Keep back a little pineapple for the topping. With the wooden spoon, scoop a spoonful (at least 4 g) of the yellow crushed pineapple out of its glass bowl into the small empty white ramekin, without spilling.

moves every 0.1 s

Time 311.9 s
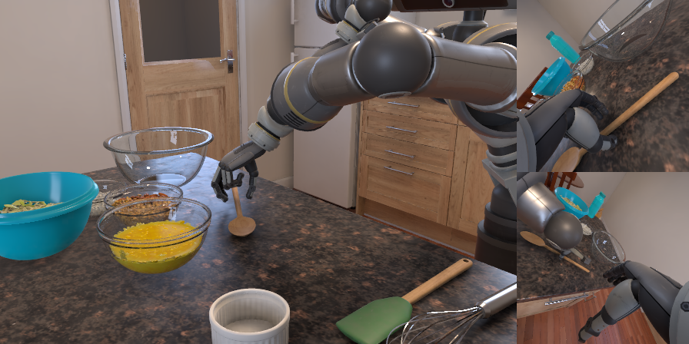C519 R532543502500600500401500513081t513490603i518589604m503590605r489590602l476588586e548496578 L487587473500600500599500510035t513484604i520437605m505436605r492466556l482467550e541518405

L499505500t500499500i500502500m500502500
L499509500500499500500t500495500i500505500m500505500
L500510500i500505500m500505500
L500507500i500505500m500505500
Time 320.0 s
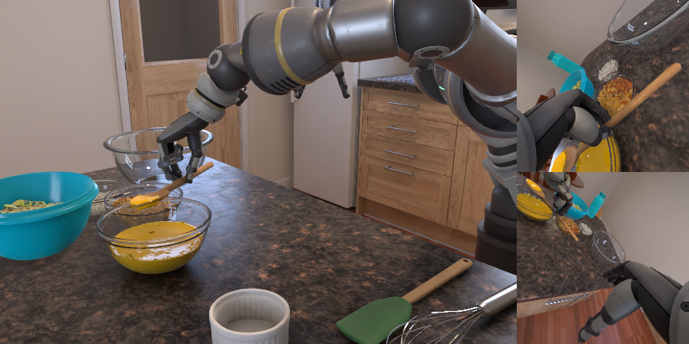C519 R532543502500600500401500513081t513490603i518589604m503590605r489590602l476588586e548496578 L466568443502599484597494477005t512471604i520454605m505454605r492467550l483468546e550505400

hold
hold
hold
hold
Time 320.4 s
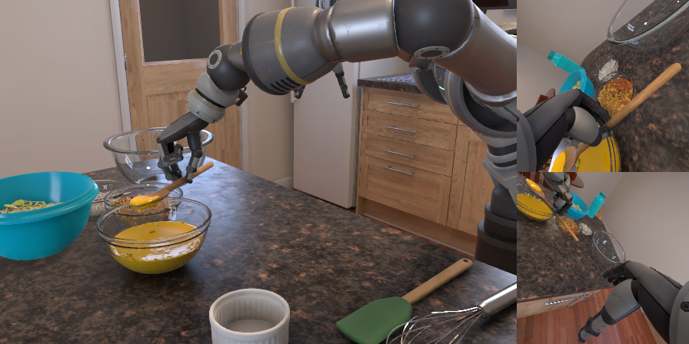C519 R532543502500600500401500513081t513490603i518589604m503590605r489590602l476588586e548496578 L466568443502599484597494477005t512471604i520454605m505454605r492467550l483468546e550505400

hold
hold
hold
hold
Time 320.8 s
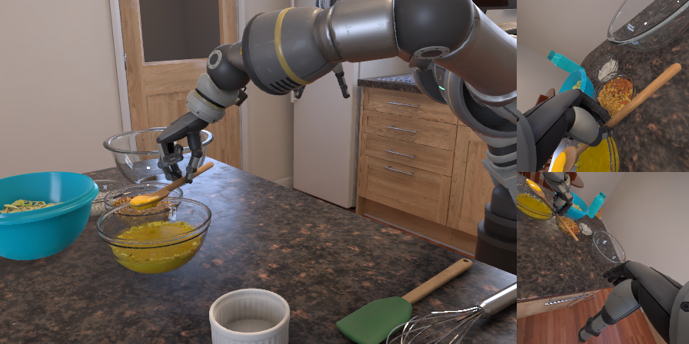C519 R532543502500600500401500513081t513490603i518589604m503590605r489590602l476588586e548496578 L466568443502599484597494477005t512471604i520454605m505454605r492467550l483468546e550505400

hold
hold
hold
hold
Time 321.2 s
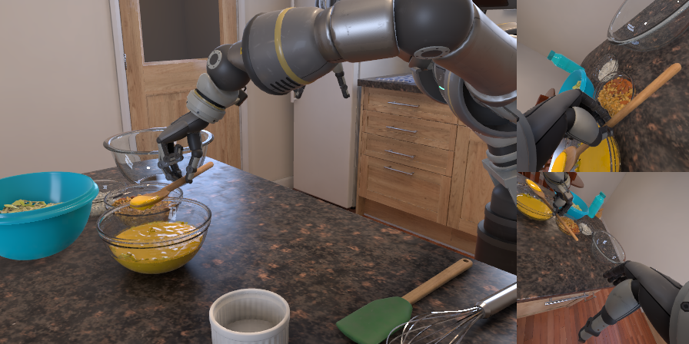C519 R532543502500600500401500513081t513490603i518589604m503590605r489590602l476588586e548496578 L466568443502599484597494477005t512471604i520454605m505454605r492467550l483468546e550505400

hold
hold
hold
hold
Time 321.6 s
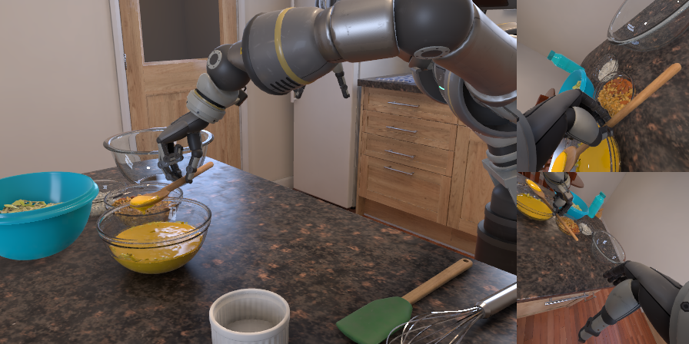C519 R532543502500600500401500513081t513490603i518589604m503590605r489590602l476588586e548496578 L466568443502599484597494477005t512471604i520454605m505454605r492467550l483468546e550505400

hold
hold
hold
hold
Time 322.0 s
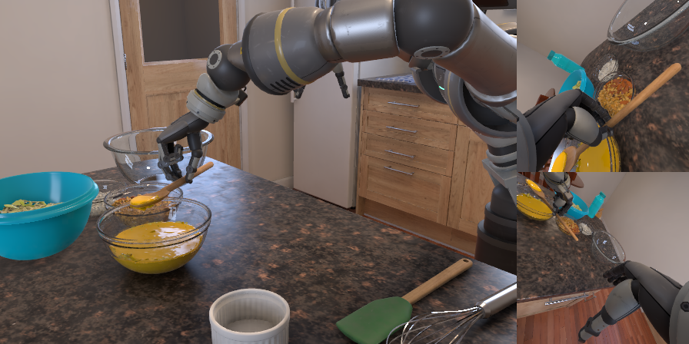C519 R532543502500600500401500513081t513490603i518589604m503590605r489590602l476588586e548496578 L466568443502599484597494477005t512471604i520454605m505454605r492467550l483468546e550505400

hold
hold
hold
hold
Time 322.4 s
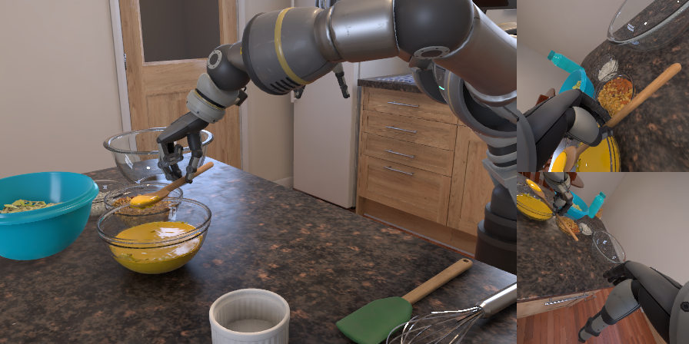C519 R532543502500600500401500513081t513490603i518589604m503590605r489590602l476588586e548496578 L466568443502599484597494477005t512471604i520454605m505454605r492467550l483468546e550505400

hold
hold
hold
hold
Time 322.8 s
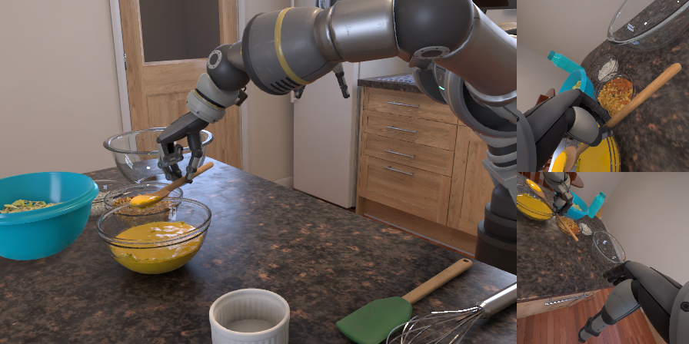C519 R532543502500600500401500513081t513490603i518589604m503590605r489590602l476588586e548496578 L466568443502599484597494477005t512471604i520454605m505454605r492467550l483468546e550505400

L502499497500499500500
L504499492500497500500
L506500486500495500500
L509500480500493500500
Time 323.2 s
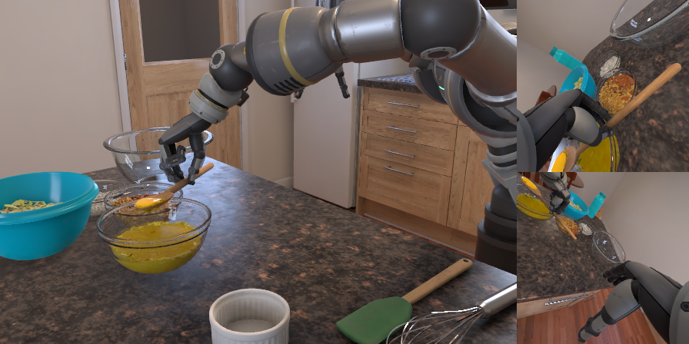C519 R532543502500600500401500513081t513490603i518589604m503590605r489590602l476588586e548496578 L467568440503599484598494481005t512471604i520454605m505454605r492467550l483468546e552505398

L512500473501490500500
L514499468501488500500
L514499466501488500500
L514500465501488500500
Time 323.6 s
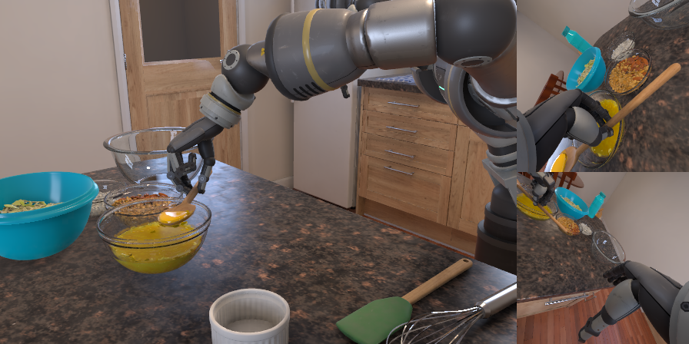C519 R532543502500600500401500513081t513490603i518589604m503590605r489590602l476588586e548496578 L473568427505599486600494497005t512471604i520454605m505454605r492467550l483468546e560508391

L515500465502488500500e521516481
L515500465503488501500e524518480
L514501465504489502500
L514501467505489503500
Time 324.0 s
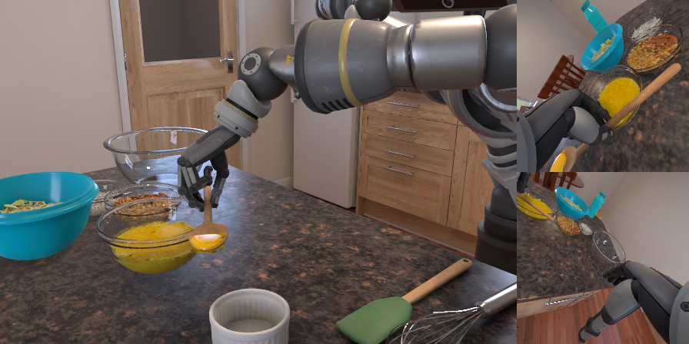C519 R532543502500600500401500513081t513490603i518589604m503590605r489590602l476588586e548497578 L479568412506600492599495515005t512471604i520454605m505454605r492467550l483468546e570515382

L513501471505491504500
L510500476504493504500
L507500483503494503500
L504501489502496502500
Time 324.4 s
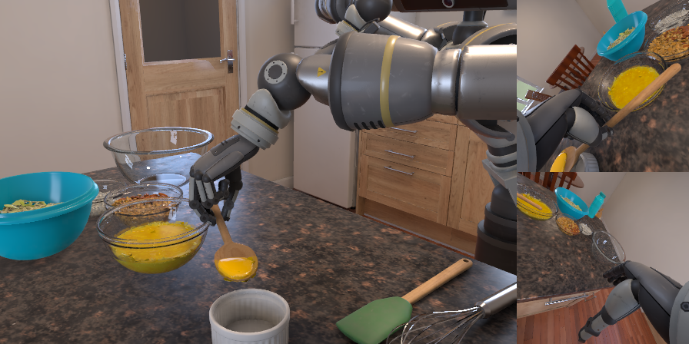C519 R532543502500600500401500513081t513490603i518589604m503590605r489590602l476588586e548497578 L484569401501600499597499526005t512471604i520454605m505454605r492467550l483468546e579523377

L502500495
hold
L500500500
hold
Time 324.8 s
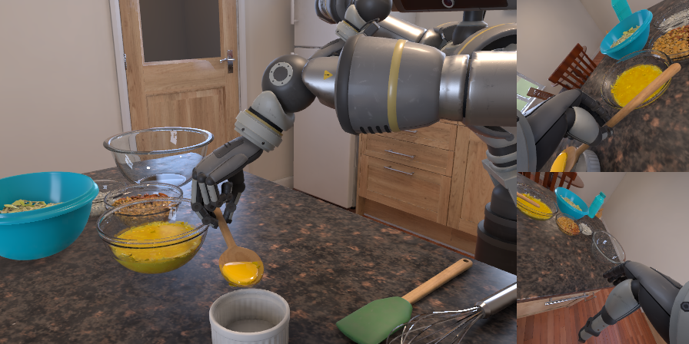C519 R532543502500600500401500513081t513490603i518589604m503590605r489590602l476588586e548497578 L484569400500600500596500527005t512471604i520454605m505454605r492467550l483468546e581524376

hold
hold
hold
hold
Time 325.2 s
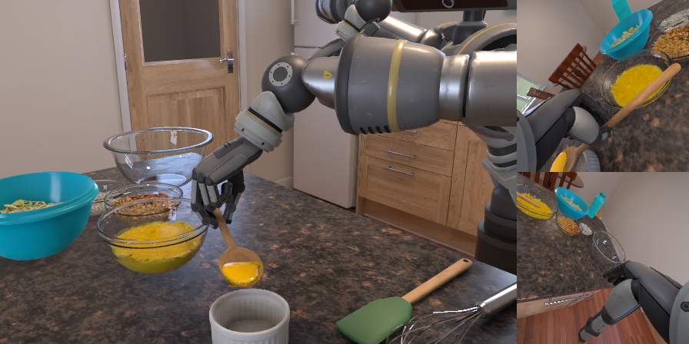C519 R532543502500600500401500513081t513490603i518589604m503590605r489590602l476588586e548497578 L484569400500600500596500527005t512471604i520454605m505454605r492467550l483468546e581524376

hold
L500497499503500501500
L500493498506500502500
L501489496511500503500
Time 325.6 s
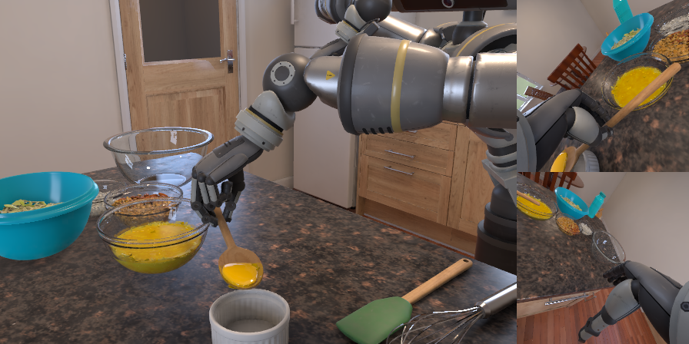C519 R532543502500600500401500513081t513490603i518589604m503590605r489590602l476588586e548497578 L484567399499600504596500527005t512471604i520454605m505454605r492467550l483468546e582525376

L501486495515500504500
L502485493517500504500
L502485492518500504500
L502485491518500504500
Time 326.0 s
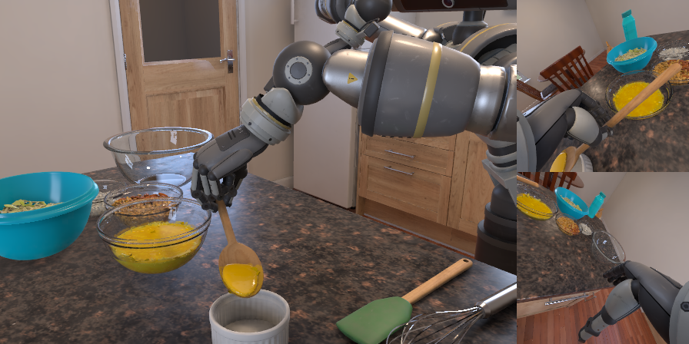C519 R532543502500600500401500513081t513490603i518589604m503590605r489590602l476588586e548497578 L485561398493596529596499527005t512471604i520454605m505454605r492467550l483468546e587531374

L502486490517501504500
L503487488517500505500
L504488486517499505500
L504488484517499506500
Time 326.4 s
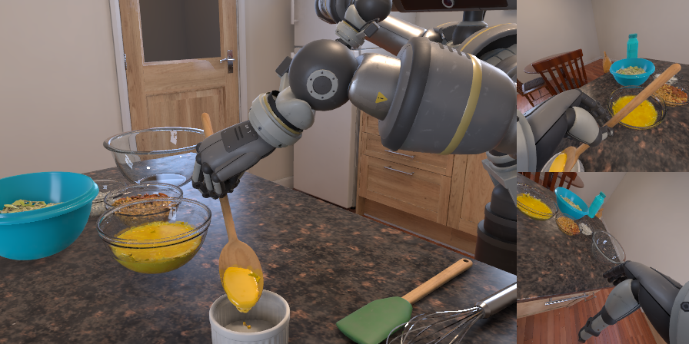C519 R532543502500600500401500513081t513490603i518589604m503590605r489590602l476588586e548497578 L486555393486584552596499527005t512471604i520454605m505454605r492467550l483468546e591537374

L504488483517499506500
L505489482517499506500
L505491482517499506500e508510500
L505492481517498506500
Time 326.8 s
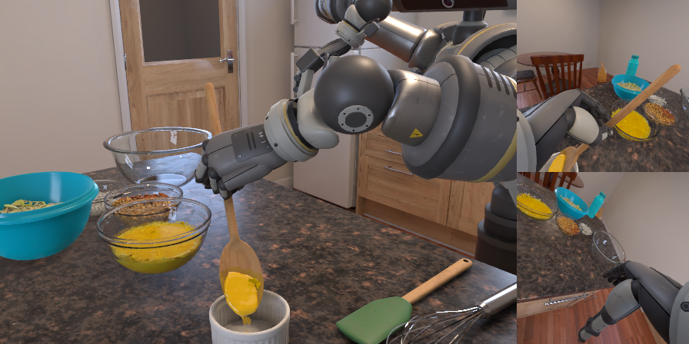C519 R532543502500600500401500513081t513490603i518589604m503590605r489590602l476588586e548496578 L487549386478566572596501529005t512471604i520454605m505454605r492467550l483468546e594542373

L505493480517498505500
L505494479517498505500
L506495478517498505500
L506496477517498506500
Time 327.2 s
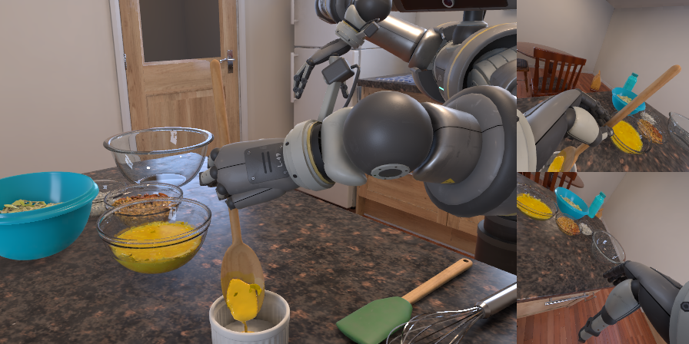C519 R532543502500600500401500513081t513490603i518589604m503590605r489590602l476588586e548497578 L490546377471544585595500532005t513471604i520454605m505454605r492467550l483468546e596546374

L506497478517498505500
L505498481515498504500
L504499485511498503500
L503500489508499502500
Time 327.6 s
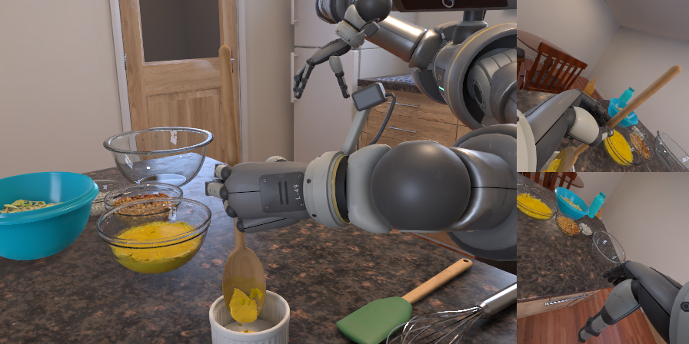C519 R532543502500600500401500513081t513490603i518589604m503590605r489590602l476588586e548496578 L492544369466522592594499535005t513471604i520454605m505454605r492467550l483468546e595550375

L502500492506499502500
L501500495504499501500
L501500497e498505501
L500500499501500500500
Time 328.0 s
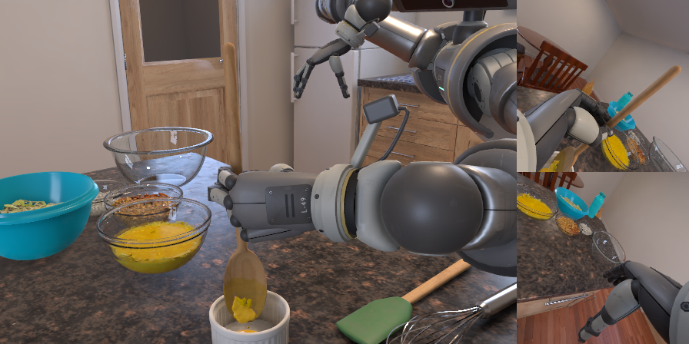C519 R532543502500600500401500513081t513490603i518589604m503590605r489590602l476588586e548497578 L492544367465516592593499535005t512471604i520454605m505454605r492467550l483468546e595552375

L500500500
hold
hold
hold
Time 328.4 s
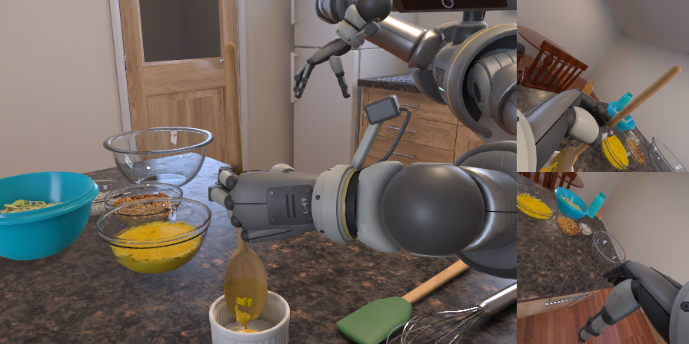C519 R532542502500600500401500513081t513490603i518589604m503590605r489590602l476588586e548497578 L492544367465515592593499536005t513471604i520454605m505454605r492467550l483468546e595553375

hold
hold
hold
hold
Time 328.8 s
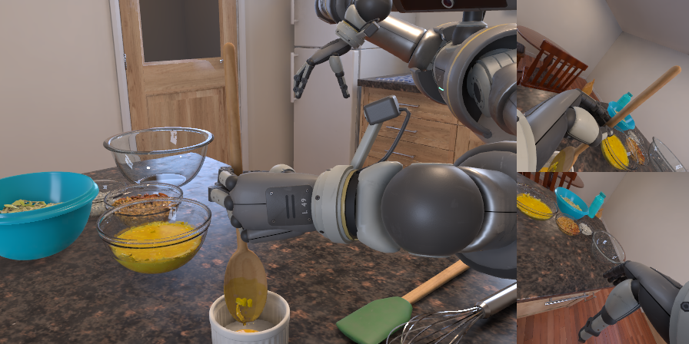C519 R532543502500600500401500513081t513490603i518589604m503590605r489590602l476588586e548497578 L492544367465515592593499535005t513471604i520454605m505454605r492467550l483468546e595553375

hold
hold
hold
hold
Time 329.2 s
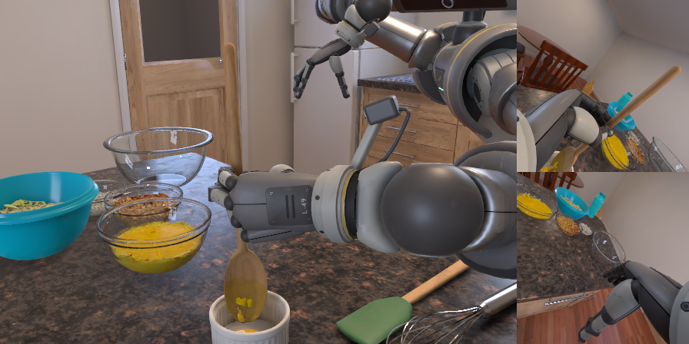C519 R532543502500600500401500513081t513490603i518589604m503590605r489590602l476588586e548497578 L492544367465515592593499535005t513471604i520454605m505454605r492467550l483468546e595553375

hold
hold
hold
hold
